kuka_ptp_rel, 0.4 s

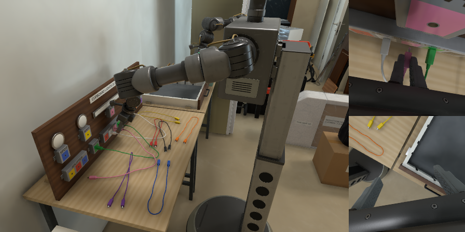R joints 89 78 -88 128 -77 1 90, 399 -413 1101, 17 19 -97, 77 -64 1, 101. L joints 74 16 -103 75 -57 -33 152, 640 152 915, 43 6 -90, 14 -99 0, 12. Torso joints 886. Base. Camera -36 1006 1572, 34 -80 -49, -92 -39 0

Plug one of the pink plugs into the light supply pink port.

R: PTP_REL {A1 -0.09, A2 -0.30, A3 -0.07, A4 -0.50, A5 0.03, A6 0.01, A7 -0.20}
L: PTP_REL {A1 0.12, A2 -1.42, A3 0.18, A4 -6.08, A5 1.87, A6 3.00, A7 -4.34}
L: GRIP(0.0)
